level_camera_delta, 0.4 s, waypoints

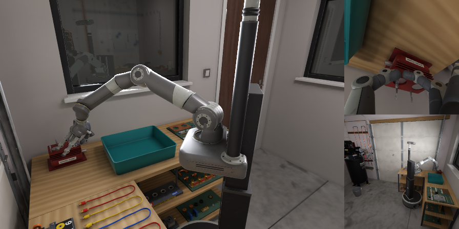R -582 613 1095, -29 94 18, -52 0 -86, 2, tips 0 -14 158, 30 125 157, 0 12 160, -30 124 158. Base. Camera 753, 0 35 94, 100 0 0

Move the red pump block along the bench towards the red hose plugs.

R499479500500500500513t500493500i500500500m500506500r500502498 B500500500
